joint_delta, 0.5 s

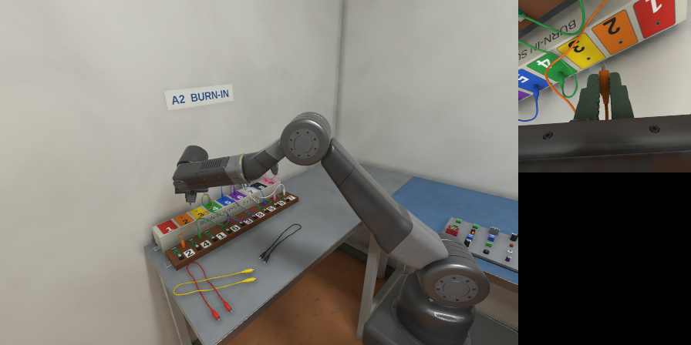R joints -31 53 48 -25 52 66, 783 285 990, 56 -5 -82, 34 92 18, 11. Torso joints 390. Base. Camera 4 563 1406, 72 -57 -39, -64 -76 -7

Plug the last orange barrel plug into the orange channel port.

R491640436235421605490 B500500500
